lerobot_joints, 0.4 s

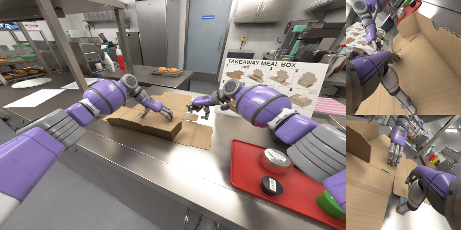R joints 109 14 -71 47 101 -57 -49, 688 6 920, 12 14 -98, 34 92 17, 29, tips 16 16 107, 16 77 107, 6 44 74, -10 40 66. L joints 101 36 -58 56 101 -79 -79, 640 208 899, 18 -1 -98, -3 100 -2, 96, tips 15 32 111, 21 -124 112, 4 -124 114, -13 -125 110. Torso joints 376. Base. Head 13 36. Camera 187 19 1272, 80 18 -58, 22 -98 0
{"right_j1.pos": 108.7, "right_j2.pos": 14.3, "right_j3.pos": -70.8, "right_j4.pos": 46.8, "right_j5.pos": 101.3, "right_j6.pos": -56.7, "right_j7.pos": -49.3, "right_grip.pos": 30, "right_thumb_x.pos": 16.4, "right_thumb_y.pos": 16.3, "right_thumb_z.pos": 106.8, "right_index_x.pos": 16.0, "right_index_y.pos": 77.5, "right_index_z.pos": 107.4, "right_middle_x.pos": 6.4, "right_middle_y.pos": 43.6, "right_middle_z.pos": 73.9, "right_ring_x.pos": -9.8, "right_ring_y.pos": 40.5, "right_ring_z.pos": 66.2, "left_j1.pos": 101.3, "left_j2.pos": 36.3, "left_j3.pos": -58.1, "left_j4.pos": 55.6, "left_j5.pos": 100.5, "left_j6.pos": -78.5, "left_j7.pos": -79.3, "left_grip.pos": 100, "left_thumb_x.pos": 14.8, "left_thumb_y.pos": 32.1, "left_thumb_z.pos": 110.9, "left_index_x.pos": 21.2, "left_index_y.pos": -123.8, "left_index_z.pos": 112.1, "left_middle_x.pos": 4.2, "left_middle_y.pos": -124.1, "left_middle_z.pos": 113.6, "left_ring_x.pos": -12.7, "left_ring_y.pos": -125.2, "left_ring_z.pos": 110.0, "t1.pos": 375.7, "forward.pos": 0.0, "left.pos": 0.0, "turn_left.pos": 0.0, "pan.pos": 12.6, "tilt.pos": 35.5}

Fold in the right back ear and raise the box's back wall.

{"right_j1.pos": 108.3, "right_j2.pos": 12.0, "right_j3.pos": -73.6, "right_j4.pos": 43.4, "right_j5.pos": 103.6, "right_j6.pos": -54.3, "right_j7.pos": -51.5, "right_grip.pos": 30, "right_thumb_x.pos": 16.0, "right_thumb_y.pos": 15.9, "right_thumb_z.pos": 107.0, "right_index_x.pos": 15.9, "right_index_y.pos": 77.5, "right_index_z.pos": 107.3, "right_middle_x.pos": 6.4, "right_middle_y.pos": 43.7, "right_middle_z.pos": 73.5, "right_ring_x.pos": -9.8, "right_ring_y.pos": 40.5, "right_ring_z.pos": 66.3, "left_j1.pos": 100.5, "left_j2.pos": 35.6, "left_j3.pos": -58.0, "left_j4.pos": 53.8, "left_j5.pos": 100.9, "left_j6.pos": -78.5, "left_j7.pos": -80.8, "left_grip.pos": 100, "left_thumb_x.pos": 16.8, "left_thumb_y.pos": 26.5, "left_thumb_z.pos": 114.5, "left_index_x.pos": 21.7, "left_index_y.pos": -122.8, "left_index_z.pos": 113.0, "left_middle_x.pos": 4.2, "left_middle_y.pos": -121.0, "left_middle_z.pos": 115.9, "left_ring_x.pos": -12.7, "left_ring_y.pos": -125.8, "left_ring_z.pos": 109.3, "t1.pos": 375.0, "forward.pos": 0.0, "left.pos": 0.0, "turn_left.pos": 0.0, "pan.pos": 12.6, "tilt.pos": 35.5}
